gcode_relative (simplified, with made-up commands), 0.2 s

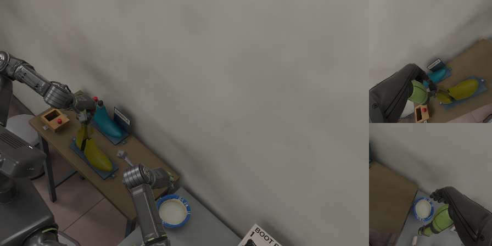R 441 -178 189, -1 0 -100, 100 0 -1, 86, tips 15 -4 124, 21 97 126, 3 97 126, -12 98 122, -28 98 106. L 392 176 220, 1 0 -100, -99 -16 -1, 6, tips 15 -32 124, 15 -61 125, 7 -45 62, -10 -43 56, -22 -42 51. Camera -80 -638 1419, 50 39 -77, 76 -63 17

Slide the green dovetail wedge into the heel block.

T1 G91 G1 X0.0 Y0.0 Z0.0 A0.0 B0.0 C0.0 S86.9
T2 G91 G1 X0.1 Y-0.4 Z-4.5 A0.0 B0.0 C0.0 S0.0
